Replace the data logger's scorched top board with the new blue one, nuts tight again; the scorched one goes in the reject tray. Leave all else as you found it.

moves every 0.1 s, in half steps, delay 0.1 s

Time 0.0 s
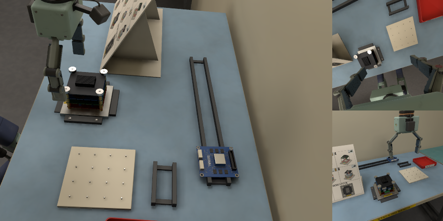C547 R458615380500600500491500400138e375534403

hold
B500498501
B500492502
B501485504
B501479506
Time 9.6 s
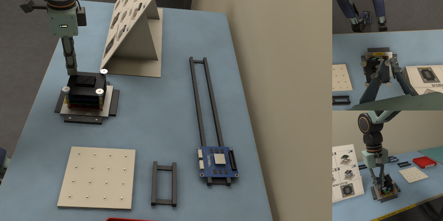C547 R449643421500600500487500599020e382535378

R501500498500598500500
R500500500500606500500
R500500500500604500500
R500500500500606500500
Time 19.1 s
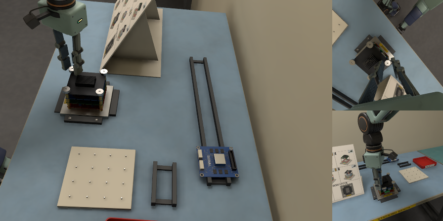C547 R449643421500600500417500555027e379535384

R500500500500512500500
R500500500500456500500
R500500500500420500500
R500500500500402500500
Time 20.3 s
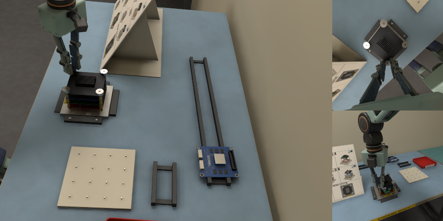C547 R449643421500600500452500413017e379535382

R500500500498396499500
R500500500498394499500
R500500500499394502500
R500500500499394502500
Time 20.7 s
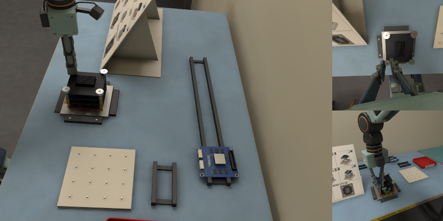C547 R449643421500600500529500404017e379535382

R500500500500394500500
R500500500500394500500
R500500500500392500500
R500500500500394500500
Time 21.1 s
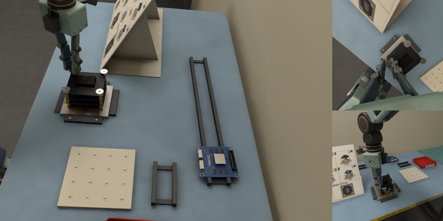C547 R449643421500600500585500447017e380535381

R500500500500396500500
R500500500500396500500
R500500500500394500500
R500500500500392500500
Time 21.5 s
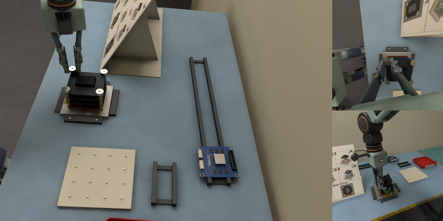C547 R449643421500600500594500533017e381535381

R500500500500392500500
R500500500500394500500
R500500500500394500500e506502489
R500500500500396500500
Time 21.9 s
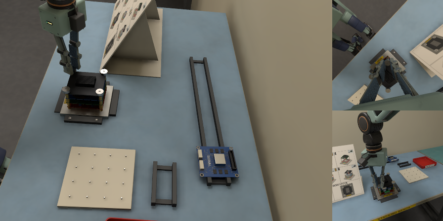C547 R449643421500600500541500591017e381535380

R500500500500410500500
R500500500500428500500
R500500500500460500500
R500500500500486500500
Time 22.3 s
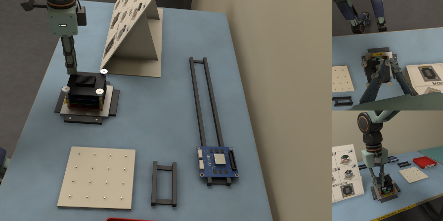C547 R449643421500600500481500598017e382535378

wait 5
R500502500
hold
hold
R500502500500530500510
R500502500500562500500
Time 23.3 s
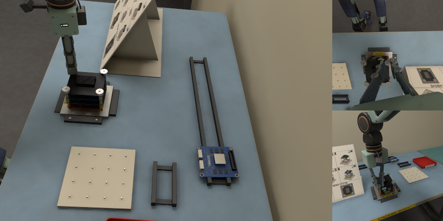C547 R449643421500600500481500598017e382535378

R500502500500584500500
R500500500500598500500
R500498500500606500500
R500500500500606500500
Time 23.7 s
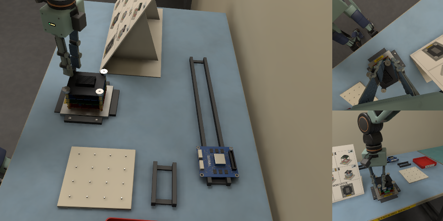C547 R449643421500600500546500589027e382535379

R500500500500604500500
R500500500500604500500
R500500500500604500500
R500500500500608500500
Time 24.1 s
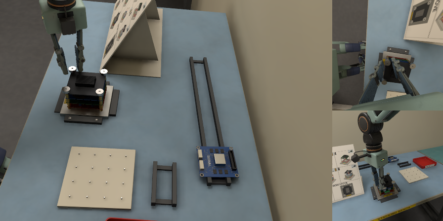C547 R449643421500600500596500528027e381535380

R500500500500606500500
R500500500500606500500
R500500500500606500500
R500500500500604500500
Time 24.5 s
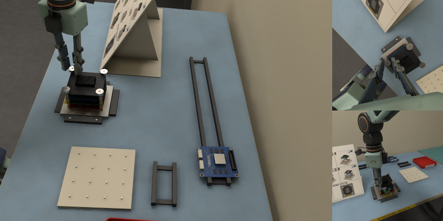C547 R449643421500600500586500450027e380535381

R500500500500606500500
R500500500500606500500
R500500500500606500500
R500500500500604500500
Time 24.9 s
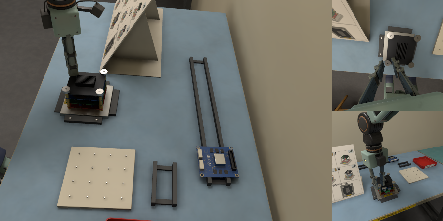C547 R449643421500600500524500403027e380535382

R500500500500606500500
R500500500500608500500
R500500500500606500500
R502500501500604500500
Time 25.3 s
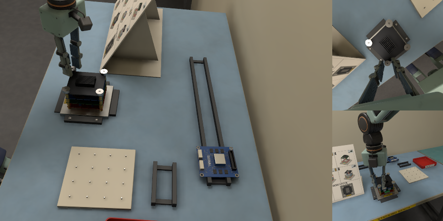C547 R449643421500600500454500411027e380535383

R500500500500606500500
R500500500500606500500
R500500500498606499500
R500500500498604499500
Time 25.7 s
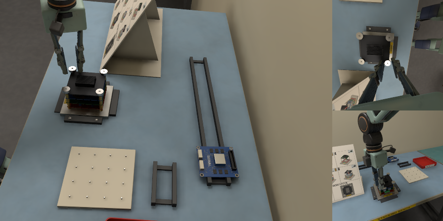C547 R449643421500600500402500481027e379535383

R500500500501606498500
R500500500501602498500
R500500500500588500500
R500500500500566500485
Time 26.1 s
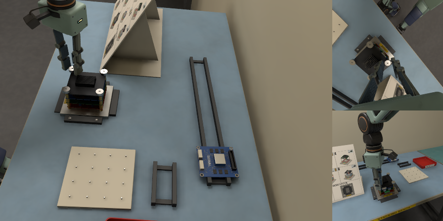C547 R449643421500600500417500555027e379535384

R500500500500512500500
R499500502500456500500
R500500500500420500500
R500500500500400500500
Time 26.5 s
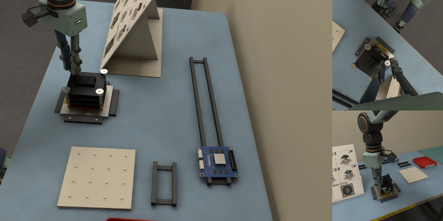C547 R449643421500600500414500551018e379535384

R500500500500396500500
R500500500500394500494
R500500500500394500500
R500500500500394500500
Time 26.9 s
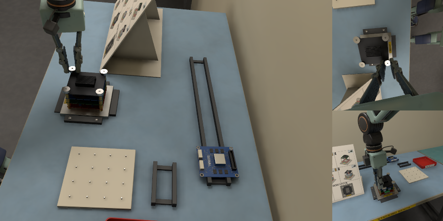C547 R449643421500600500403500474017e379535384

R500500500500394500500
R500500500500396500500
R500500500500394500500
R500500500500396500500e507500491
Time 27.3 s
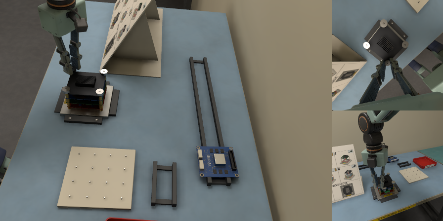C547 R449643421500600500443500418017e379535383

R500500500498394499500
R500500500500394500500
R500500500499394502500
R500500500499394502500
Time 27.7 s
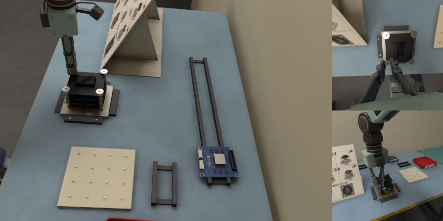C547 R449643421500600500530500405017e380535382

R500500500500396500500
R500500500500392500500
R500500500500394500500
R500500500500396500500
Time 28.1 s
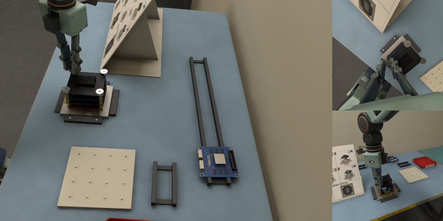C547 R449643421500600500589500455017e381535381

R500500500500394500500
R500500500500394500500
R500500500500394500500
R500500500500394500500
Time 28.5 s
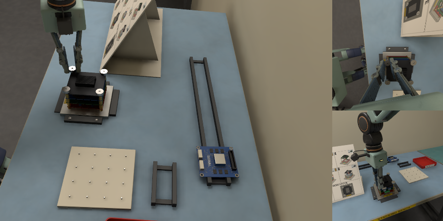C547 R449643421500600500594500534017e381535380

R500500500500396500500
R500500500500394500500
R500500500500392500500
R500500500500398500500
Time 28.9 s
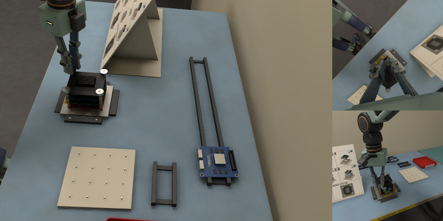C547 R449643421500600500541500591017e381535379

R500500500500410500500
R500500500500428500500
R500500500500458500500
R500500500500486500500
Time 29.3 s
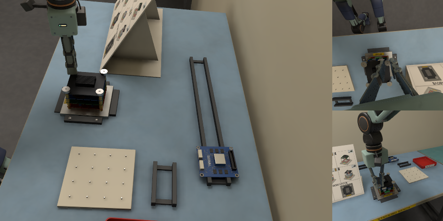C547 R449643421500600500481500598017e382535379

hold
hold
R500500500500530500510
R500500500500562500500
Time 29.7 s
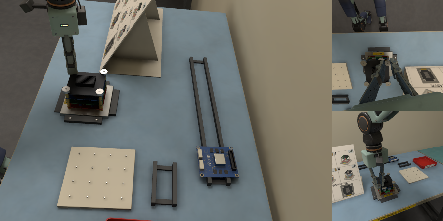C547 R449643421500600500481500598017e382535378

R500500500500584500500
R500500500500598500500
R500500500500606500500
R500500500500608500500
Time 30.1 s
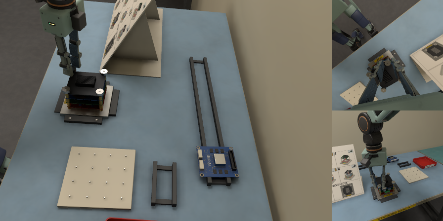C547 R449643421500600500537500593027e381535379

R500500500500606500500
R500500500500606500500
R500500500500606500500
R500500500500606500500
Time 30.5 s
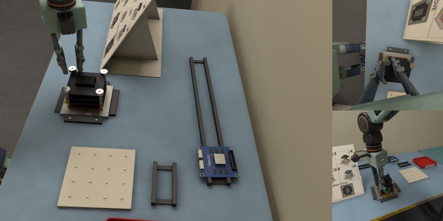C547 R449643421500600500596500527027e381535381

R500500500500608500500
R500500500500608500500
R500500500500608500500
R500500500500606500500
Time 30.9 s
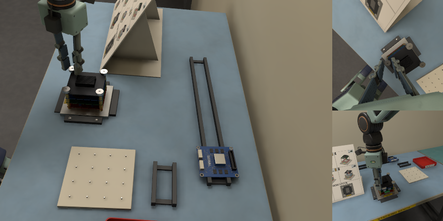C547 R449643421500600500585500448027e380535382

R500500500500606500500
R500500500500606500500
R500500500500608500500
R500500500500606500500
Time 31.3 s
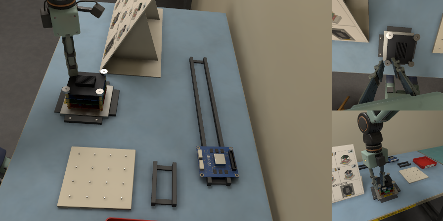C547 R449643421500600500521500402027e380535382

R500500500500608500500
R500500500500604500500
R500500500500592500500
R500500500500568500482
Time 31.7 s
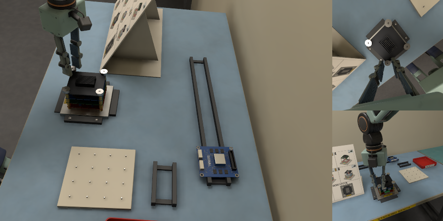C547 R449643421500600500445500416027e380535383

R500500500500512500500
R500500500500456500500
R500500500500418500500
R500498500500400500500
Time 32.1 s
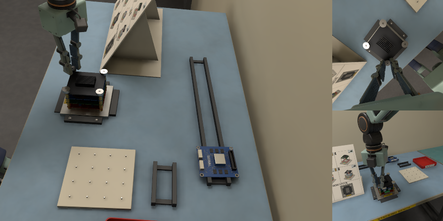C547 R449643421500600500449500414018e380535383

R500498500500394500500
R500498500500392500500
R500496500500392500500
R500496500500394500500
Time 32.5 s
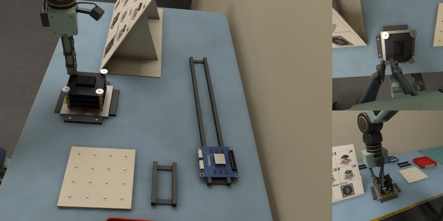C547 R449643421500600500526500404017e380535383

R500494500500392500500
R502494501500392500500e503500490
R502494501500394500500
R500494500500392500500
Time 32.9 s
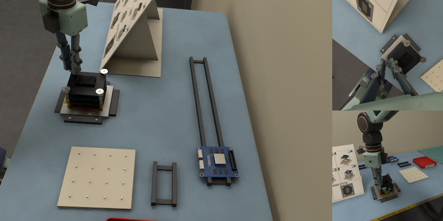C547 R449643421500600500583500444017e380535381

R500496500500392500500
R499496502500392500500
R500496500500394500500
R498496499500394500500
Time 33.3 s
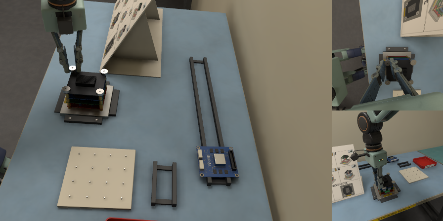C547 R449642421500600500595500532017e381535380

R498496499500392500500
R500498500500392500500
R500500500500392500500
R500500500500396500500
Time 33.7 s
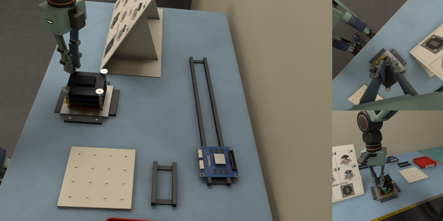C547 R449642421500600500541500591017e381535380

R498500499500408500500
R500500500500430500500
R500500500500460500500
R500500500500486500500
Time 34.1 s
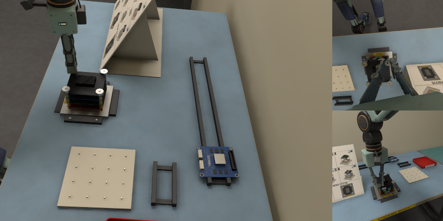C547 R449642421500600500481500598017e381535379

hold
hold
R500486500
R501472498500504500500
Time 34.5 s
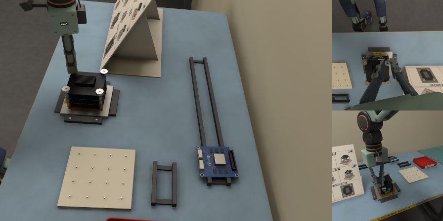C547 R449642421500600500478500598017e381535379

R505466486500522500500
R510472470500544500500
R517482455500566500500
R521494443500584500500
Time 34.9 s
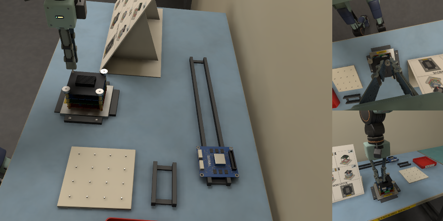C547 R450635417500600500502500600017e377534379

R524500440500592500500
R521502440500592500500
R522500439500594500500
R524500440500592500500
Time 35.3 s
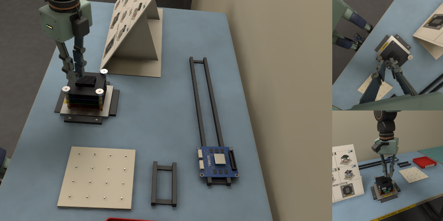C547 R455635404500600501566499575017e377534378

R524500440499592502500
R523500437497594500500
R522500439498594499500
R523500442500592500500
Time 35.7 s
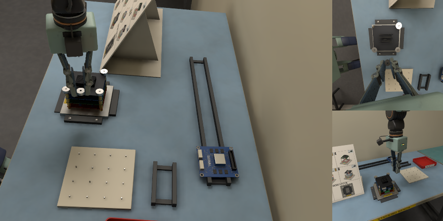C547 R460635390500600500599500514017e379535376

R524500440500594500500
R523500442498592499500
R520504445498592499500
R520508448500592500500
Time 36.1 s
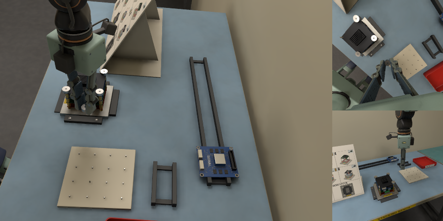C547 R465635378500600500588500453017e382535373

R518516453500590500500
R515526461500584500500
R513548467498552499500e528510481
R511564473498518499500
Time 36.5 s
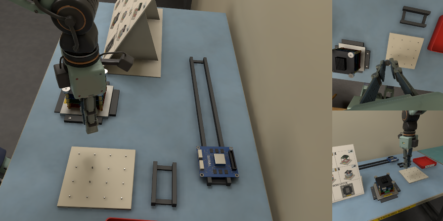C547 R469640367500600500535500406017e387537371

R506554482
R501534496
R500518500
hold
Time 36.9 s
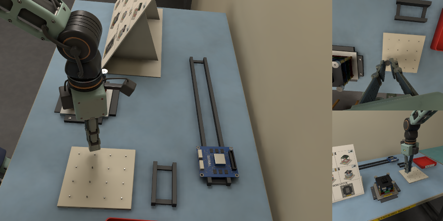C547 R470650364500600500531500405017e392539368

R500502500
hold
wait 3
R499518502
R499536502
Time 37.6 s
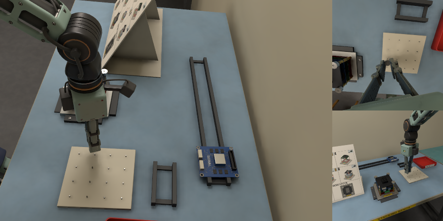C547 R470651364500600500531500405017e393539367

R500538500
R500528500
R500520500
R498514499
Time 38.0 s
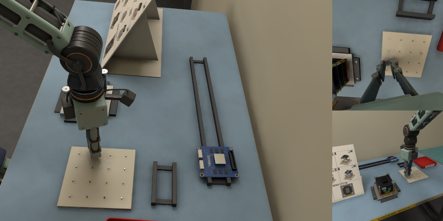C547 R470658364500600500531500405017e396541366

hold
hold
R500502500500500500511
hold
